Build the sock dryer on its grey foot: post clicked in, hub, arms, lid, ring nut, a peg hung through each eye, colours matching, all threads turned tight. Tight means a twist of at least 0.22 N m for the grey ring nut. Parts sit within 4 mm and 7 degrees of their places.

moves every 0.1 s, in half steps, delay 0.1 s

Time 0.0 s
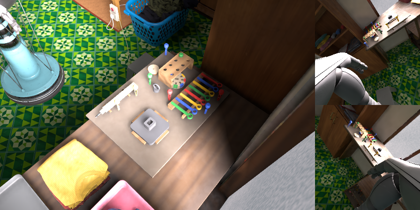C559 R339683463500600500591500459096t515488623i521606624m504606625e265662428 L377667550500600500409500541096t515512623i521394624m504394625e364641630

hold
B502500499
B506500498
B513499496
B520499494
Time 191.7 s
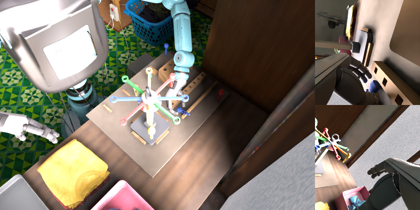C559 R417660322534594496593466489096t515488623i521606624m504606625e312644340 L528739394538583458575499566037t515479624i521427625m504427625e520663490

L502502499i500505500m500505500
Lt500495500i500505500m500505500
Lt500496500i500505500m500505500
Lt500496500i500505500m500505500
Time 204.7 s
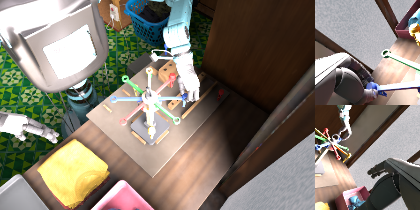C559 R417660322534594496593466489096t515488623i521606624m504606625e312644340 L527682373501600500446501584015t515471624i521441625m504442625e521642466

hold
L501518502
hold
hold
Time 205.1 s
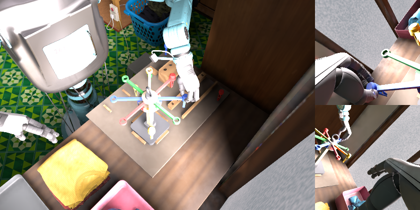C559 R417659322534594496593466489096t515488623i521606624m504606625e312644340 L527682372501600499446501584015t515471624i521442625m504442625e521642466

L501508504
L501502509
L501502512
L502502513
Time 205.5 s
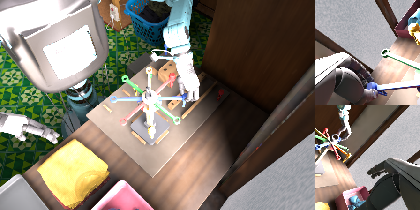C559 R417660322534594496593466489096t515488623i521606624m504606625e312644340 L527682373501600500446501584015t515471624i521441625m504442625e521642466

hold
hold
L501502497
L500502493t500485496i500510497m500504499
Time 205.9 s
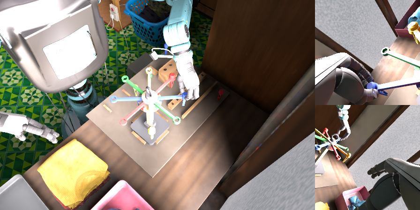C559 R417660322534594496593466489096t515488623i521606624m504606625e312644340 L527682375501600500446500584015t516471624i521441625m504442625e521642468

Lt500495499i500503499m500501500
Lt500501500i500499500m500499500
Li499498500m500499500
Lt500501500i500498500m500498500
